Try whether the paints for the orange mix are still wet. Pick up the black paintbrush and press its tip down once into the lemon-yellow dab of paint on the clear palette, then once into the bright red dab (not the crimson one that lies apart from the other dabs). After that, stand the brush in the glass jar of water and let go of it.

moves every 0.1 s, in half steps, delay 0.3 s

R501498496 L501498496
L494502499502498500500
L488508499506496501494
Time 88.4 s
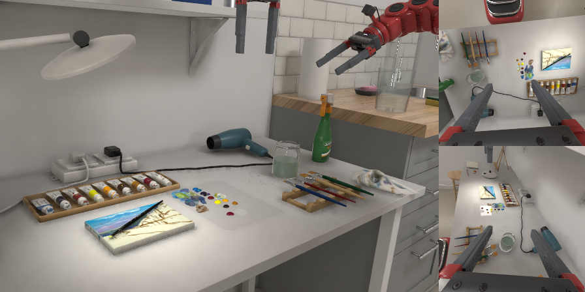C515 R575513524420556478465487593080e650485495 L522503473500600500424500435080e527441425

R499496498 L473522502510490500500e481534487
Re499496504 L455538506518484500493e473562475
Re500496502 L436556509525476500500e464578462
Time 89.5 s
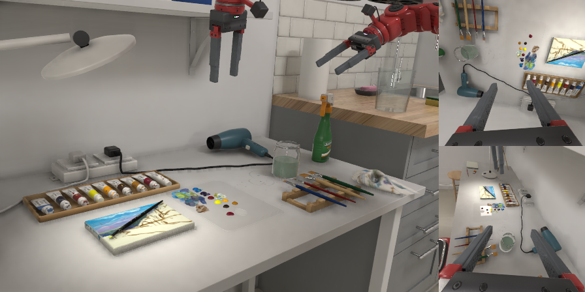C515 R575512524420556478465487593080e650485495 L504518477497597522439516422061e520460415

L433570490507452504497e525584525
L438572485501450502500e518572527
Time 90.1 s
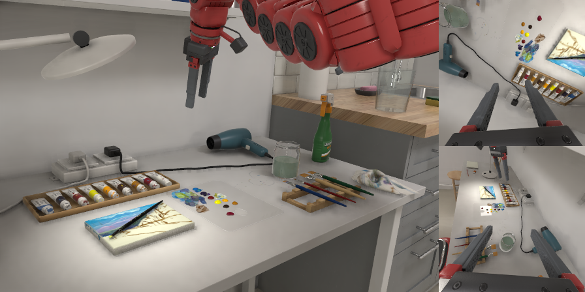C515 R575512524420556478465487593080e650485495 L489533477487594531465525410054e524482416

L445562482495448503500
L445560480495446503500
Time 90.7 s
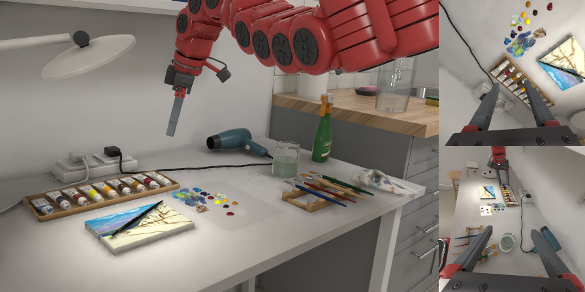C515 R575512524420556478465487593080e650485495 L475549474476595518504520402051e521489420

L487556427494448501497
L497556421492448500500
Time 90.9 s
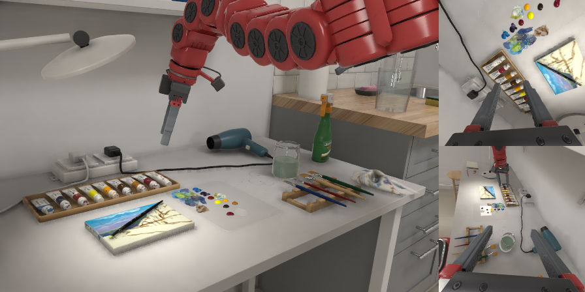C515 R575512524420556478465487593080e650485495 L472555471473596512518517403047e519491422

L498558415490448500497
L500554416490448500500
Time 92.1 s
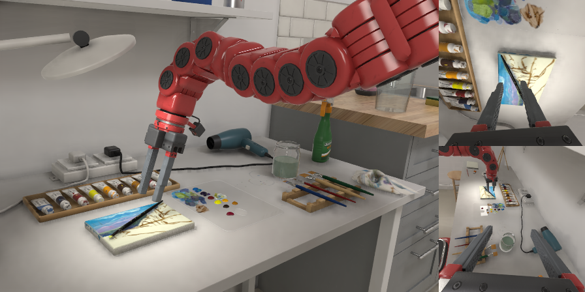C515 R575512524420556478465487593080e650485495 L469578441476595482577507437035e520507418

hold
L500498498
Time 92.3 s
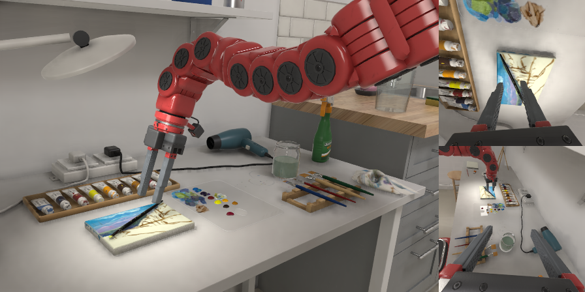C515 R575512524420556478465487593080e650485495 L469578441477595481578507438035e520507419

hold
L501496496
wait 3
L499510496500500500497
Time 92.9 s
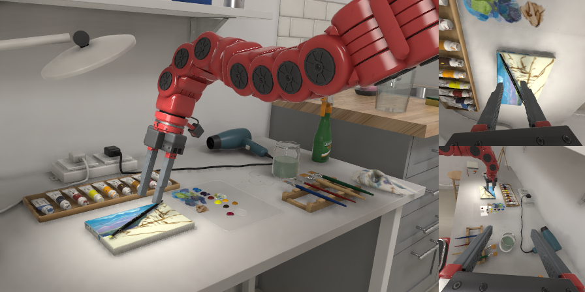C515 R575512524420556478465487593080e650485495 L469578441477595481578507438035e520507419

L495522495
L494534492502502500500
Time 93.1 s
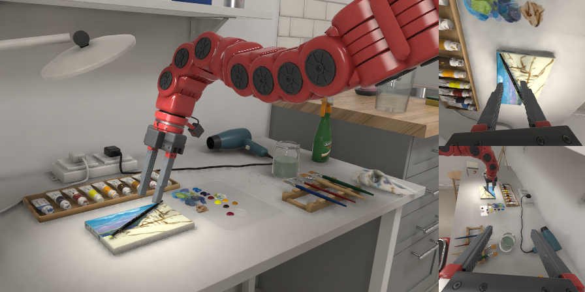C515 R575512524420556478465487593080e650485495 L469578441477595481578507438035e520507419

L492538492504502501495
L496534491
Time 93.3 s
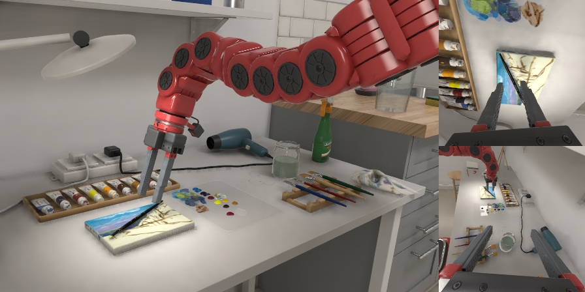C515 R575512524420556478465487593080e650485495 L469578441477595481578507438035e520507419

L498526493
hold
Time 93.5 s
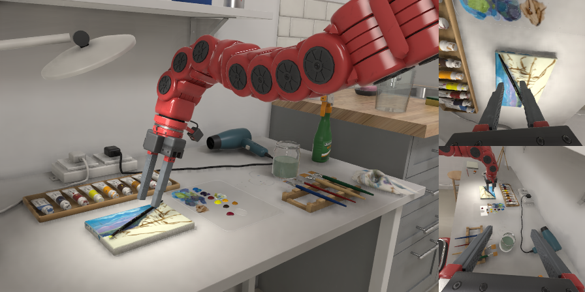C515 R575512524420556478465487593080e650485495 L469581440477595481578506438032e519507418

L500506498
L500504498500500500500
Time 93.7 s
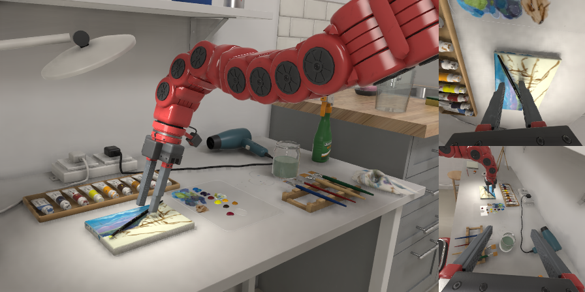C515 R575512524420556478465487593080e650485495 L468584440477595481578507437028e519509417

R499498498 L500502498500500500472
hold
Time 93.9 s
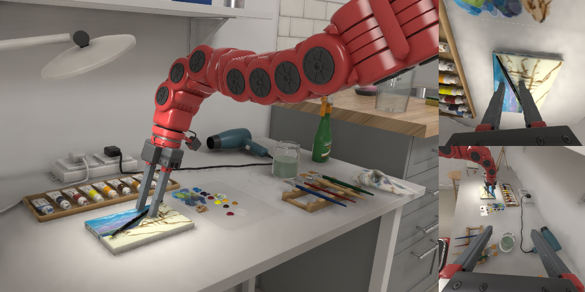C515 R575512524420556478465487593080e650485495 L468586439476595482578507437028e518509417

hold
hold
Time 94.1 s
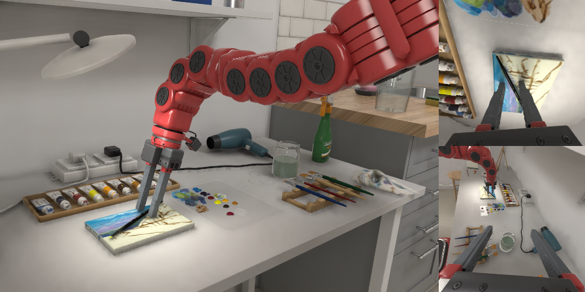C515 R575512524420556478465487593080e650485495 L468586439476595482578507437028e518509417

hold
hold
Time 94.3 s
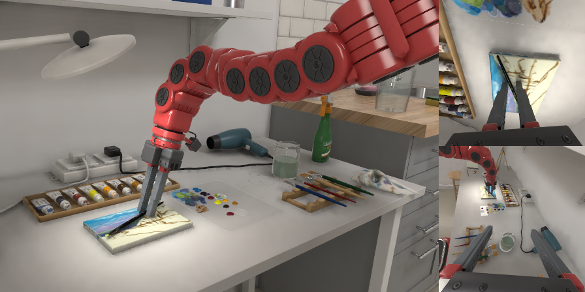C515 R575513524420556478465487593080e650485495 L468586439476595481578507437009e518509417

L502492499
L504484501502500499500
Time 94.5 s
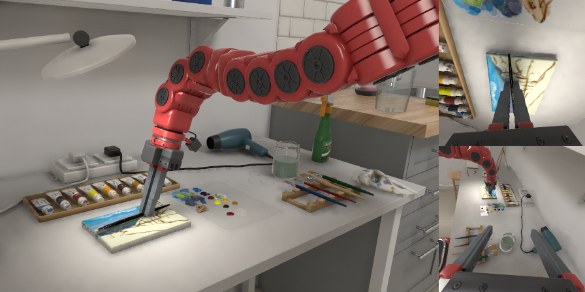C515 R575513524420556478465487593080e650485495 L468586439476595481578507437006e518509417

L511468507507498498500
L519452515512498493500
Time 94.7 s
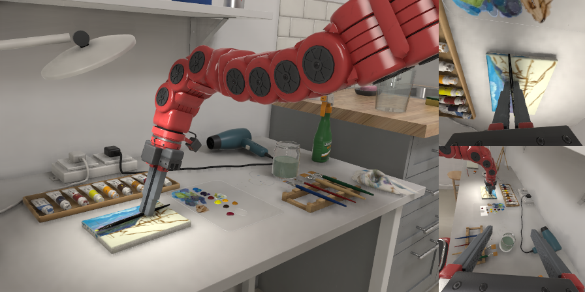C515 R575512524420556478465487593080e650485495 L468586439476595481578507437006e518509417

L534442529518496486500
L550440541526496479500
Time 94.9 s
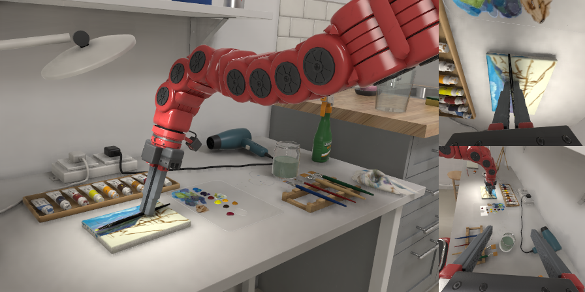C515 R575513524420556478465487593080e650485495 L468585440477596482578507437006e519510417

L565442555531494473500
L576448562536494470500
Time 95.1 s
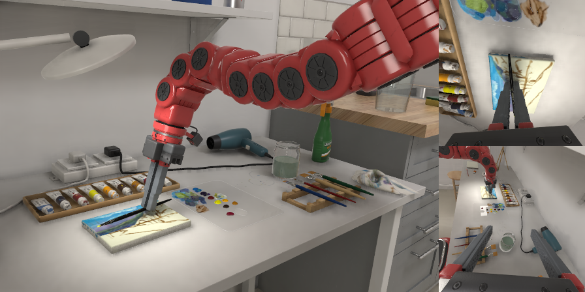C515 R575513524420556478465487593080e650485495 L469582441478596485578508438006e520510416

L578448566539494466500
Re501498502 L582450567542494465500e493480478
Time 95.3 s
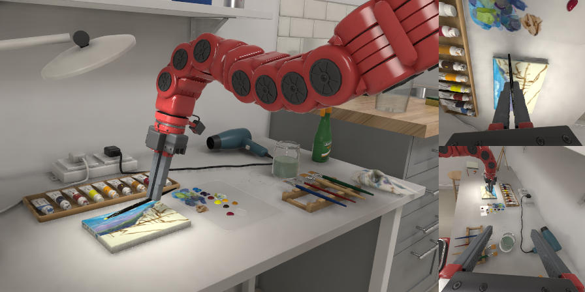C515 R575512524420556478465487593080e650485495 L472578443482598490579509440006e521509416

L582448569542494465500e496478474
L582448567542494465500e496478472
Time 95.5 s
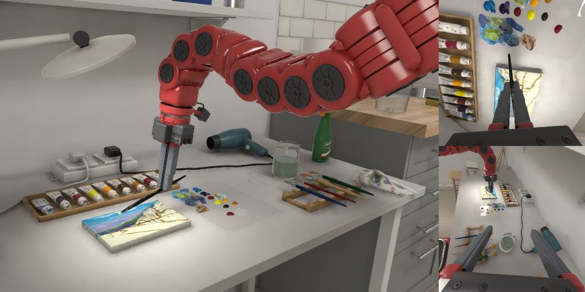C515 R575513524420556478465487593080e650485495 L478574448489599499581508442006e521508415

L581448565543494465500e500482467
L576450560543492465500e502492466
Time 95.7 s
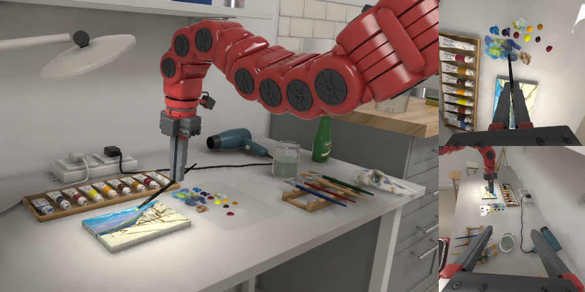C515 R575513524420556478465487593080e650485495 L484570454497599510582508444006e522507413

L566454551545492468500
L554458540546492470500
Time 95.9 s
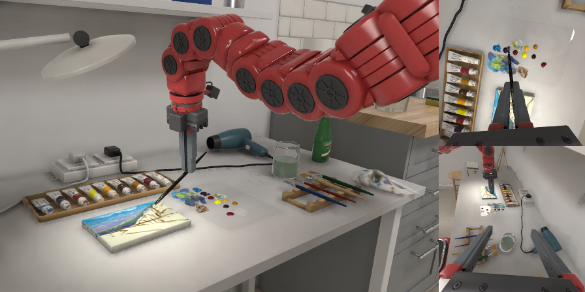C515 R575513524420556478465487593080e650485495 L490566459506598520584506446006e522506412

L542466529546492470500
L533472518548492473500
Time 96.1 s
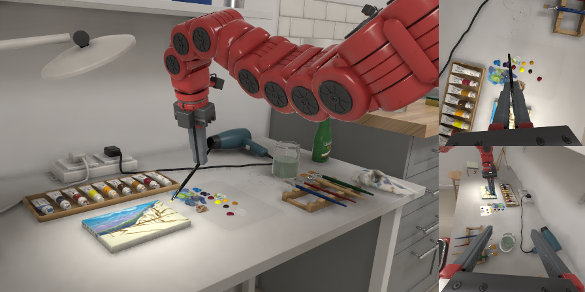C515 R575513524420556478465487593080e650485495 L496563464514594531585505448006e523505409

L526472512547492474500
L523476508547492474500
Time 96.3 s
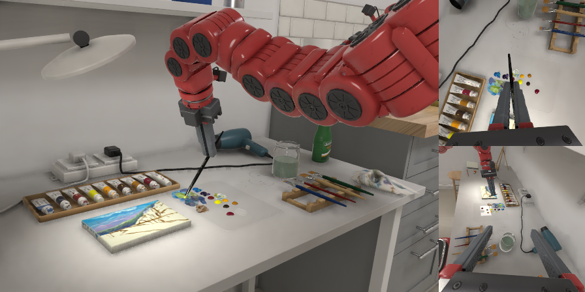C515 R575512524420556478465487593080e650485495 L501560468520588543587504451006e524506407

L521480507545492476500
L519486505543492477500
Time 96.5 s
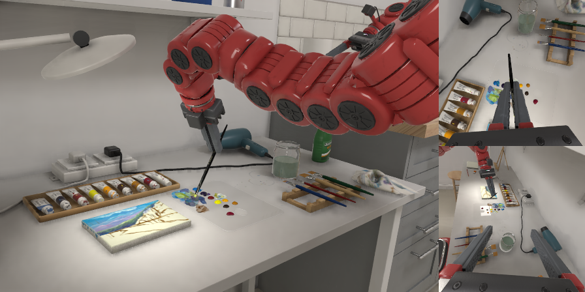C515 R575513524420556478465487593080e650485495 L504557470526580554588503453006e525509404

L516492504538494480500
L514502503530496485500
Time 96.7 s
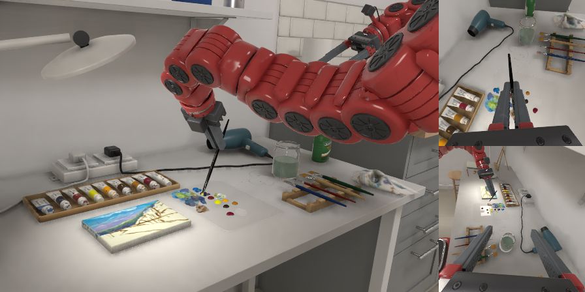C515 R575512524420556478465487593080e650485495 L506556471529571564589503455006e527513400

L508506500
L504510499512498495500
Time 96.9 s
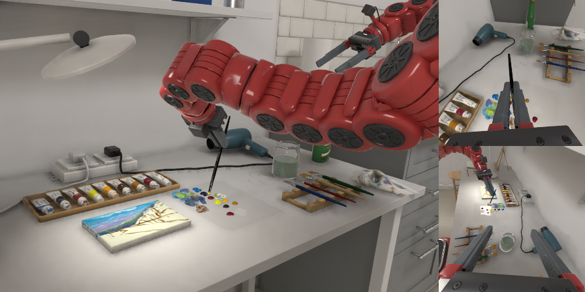C515 R575512524420556478465487593080e650485495 L507554471532561572591502458006e528516397

hold
hold
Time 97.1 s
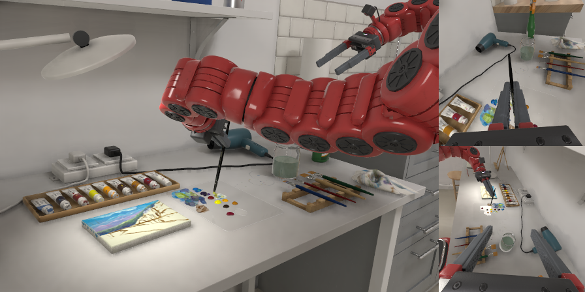C515 R575512524420556478465487593080e650485495 L508555472534553578591502459006e528520395

L500502498
L500500498
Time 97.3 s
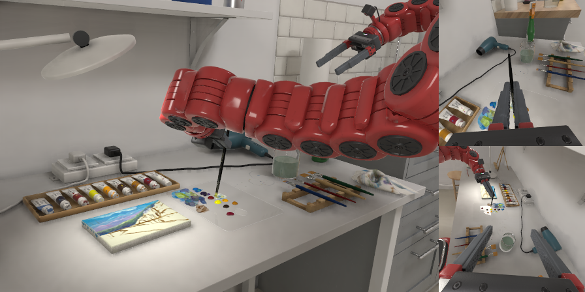C515 R575512524420556478465487593080e650485495 L509555472535549580591502459006e528521393

hold
hold
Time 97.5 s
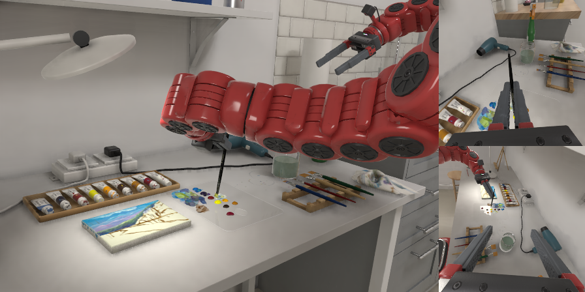C515 R575513524420556478465487593080e650485495 L509556472535548581592502460006e529522393

L502502500
L503506503
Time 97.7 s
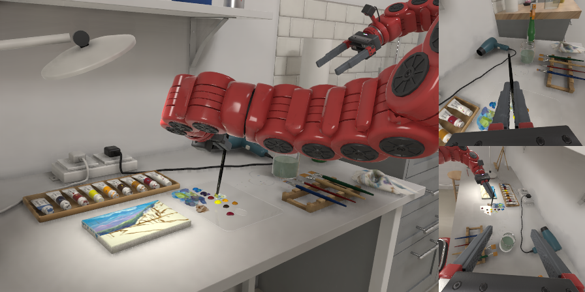C515 R575513524420556478465487593080e650485495 L509556472534548581592502460006e529522393

L505512503
L506516501
L504516501
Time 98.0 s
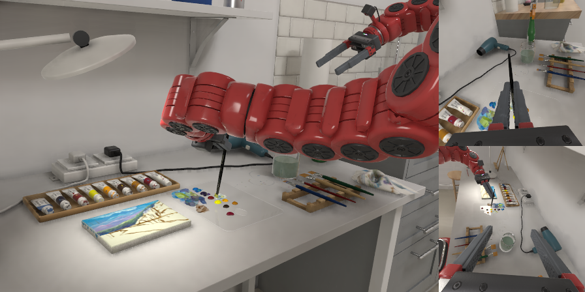C515 R575513524420556478465487593080e650485495 L509556472534548581592502460006e529522393

L502514499
hold
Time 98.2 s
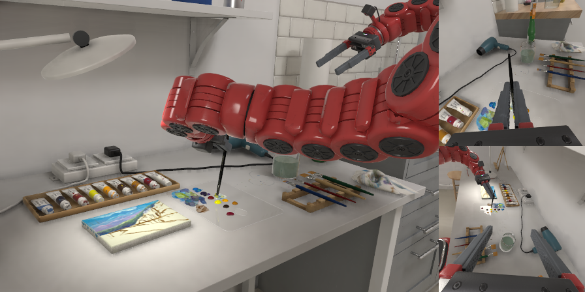C515 R575513524420556478465487593080e650485495 L509557472534548581592502460006e529523393

hold
hold
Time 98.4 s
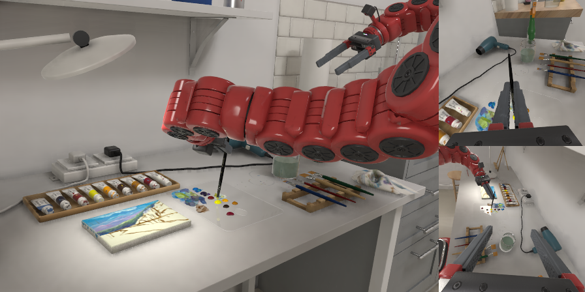C515 R575513524420556478465487593080e650485495 L509559473534548581592502460006e529523393

hold
L500490500
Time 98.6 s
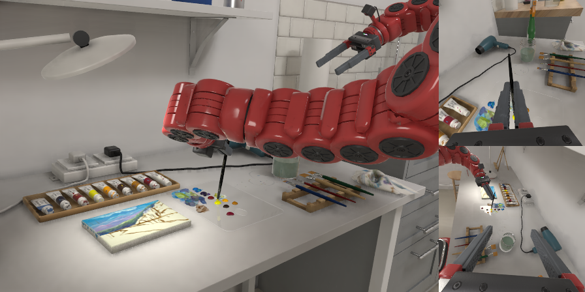C515 R575513524420556478465487593080e650485495 L509560473534548581592502460006e528524392

L500480502
L490474514
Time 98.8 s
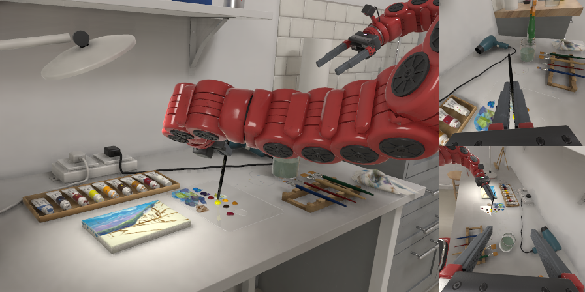C515 R575512524420556478465487593080e650485495 L509560473534548581592502460006e529524392

L481476526
L476486531
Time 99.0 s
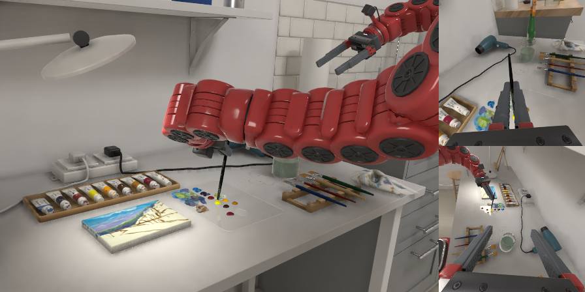C515 R575513524420556478465487593080e650485495 L509560473534548581592502460006e529524392

L473498528
L482510516
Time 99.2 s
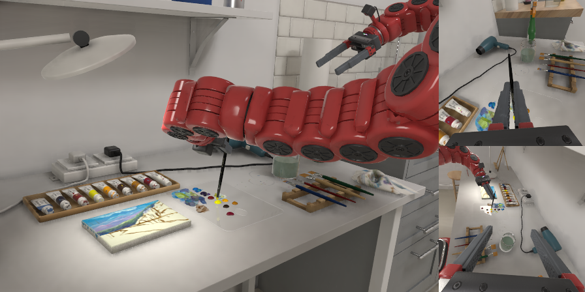C515 R575513524420556478465487593080e650485495 L509558473534548581592502460006e528523393

L490516506
L496516499
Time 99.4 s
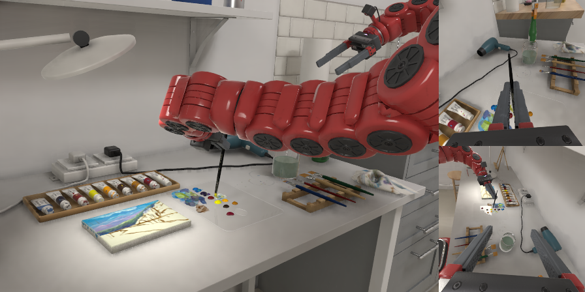C515 R575513524420556478465487593080e650485495 L507557476535548580591501459006e524521393

L499512498
L499506498
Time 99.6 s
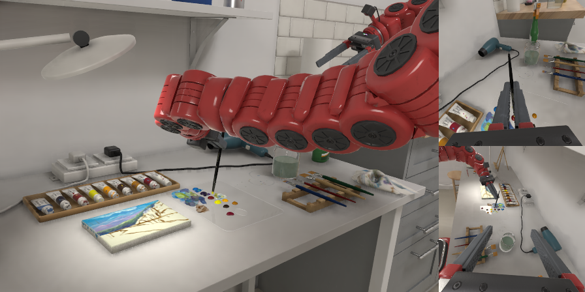C515 R575513524420556478465487593080e650485495 L506557479535548580591501459006e520519392

hold
hold
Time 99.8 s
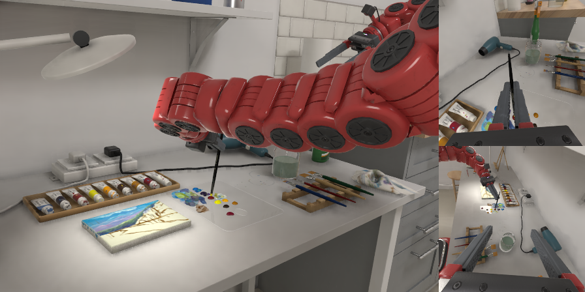C515 R575512524420556478465487593080e650485495 L505559479535548580591501460006e519520391

hold
hold
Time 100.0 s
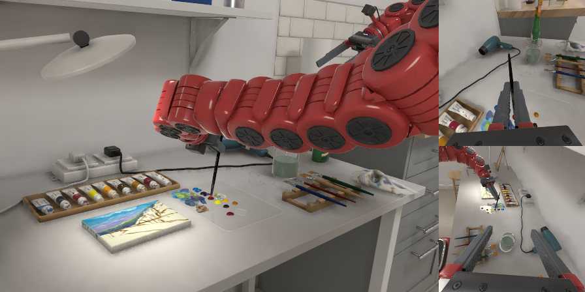C515 R575512524420556478465487593080e650485495 L505560479534548581592502460006e519520391

hold
hold
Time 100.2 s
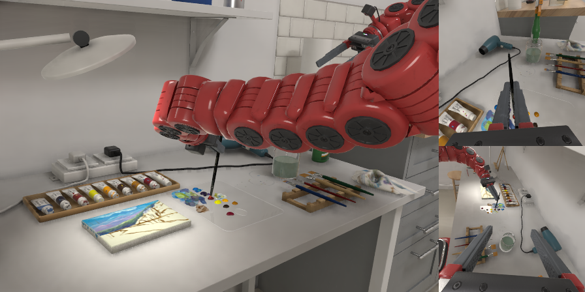C515 R575512524420556478465487593080e650485495 L505560479534548581592502460006e519520391

hold
L502488499
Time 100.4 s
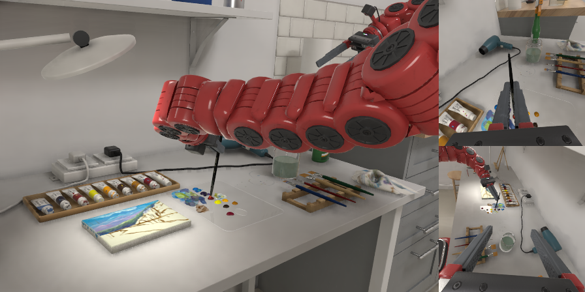C515 R575513524420556478465487593080e650485495 L505560479534548581592502460006e519520391

L503476503
L512456517499496498500
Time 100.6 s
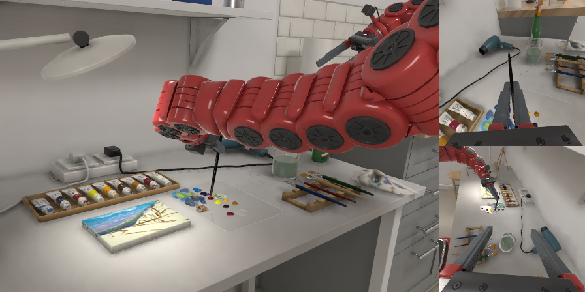C515 R575512524420556478465487593080e650485495 L505560479534548581592502460006e519520391

L524442535496490493500
L541432561490482489500e560474566
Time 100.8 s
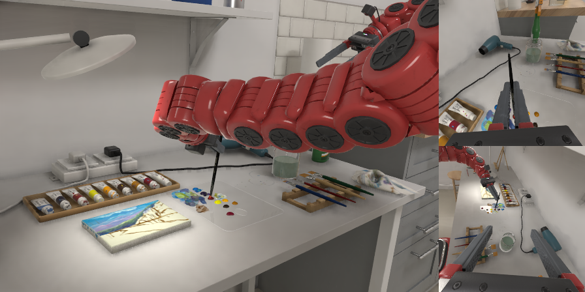C515 R575513524420556478465487593080e650485495 L505560479534548581592502460006e519520391

Re497500503 L556428584487476486500e573474582
Re497500503 L566428600483472484500e577472589
